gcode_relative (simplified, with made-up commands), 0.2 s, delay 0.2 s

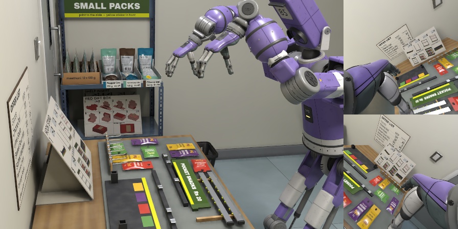R 501 -278 345, 0 0 -100, 100 0 0, 96, tips 15 -12 123, 21 106 124, 4 106 125, -13 107 122. L 554 132 441, 0 0 -100, -100 0 0, 96, tips 15 12 123, 21 -106 124, 4 -106 125, -13 -107 122. Base. Camera 1198 1410 757, -34 -89 -31, -94 35 2

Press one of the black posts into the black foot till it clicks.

M100 (base) 7.4 5.9 0.2
